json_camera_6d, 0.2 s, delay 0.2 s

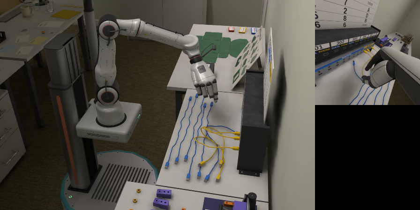R 286 -41 1829, 31 81 50, 16 48 -86, 10, tips 21 44 177, 22 88 178, 9 62 106, -14 57 94, -30 56 85. Base. Camera 1144, -3 -83 -55
{"arm": {"position": [0.286, -0.041, 1.829], "rotation": [0.936, -0.351, -0.019, 0.162, 0.478, -0.863], "gripper": 0.010, "thumb": [0.021, 0.044, 0.177], "index": [0.022, 0.088, 0.178], "middle": [0.009, 0.062, 0.106], "ring": [-0.014, 0.057, 0.094], "little": [-0.030, 0.056, 0.085]}, "base": [0.000, 0.000, 0.000]}

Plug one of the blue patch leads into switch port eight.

{"arm": {"position": [0.320, 0.030, 1.839], "rotation": [0.933, -0.232, -0.274, -0.122, 0.512, -0.850], "gripper": 0.010, "thumb": [0.022, 0.044, 0.177], "index": [0.022, 0.089, 0.178], "middle": [0.009, 0.062, 0.105], "ring": [-0.014, 0.057, 0.094], "little": [-0.030, 0.056, 0.085]}, "base": [0.000, 0.000, 0.000]}
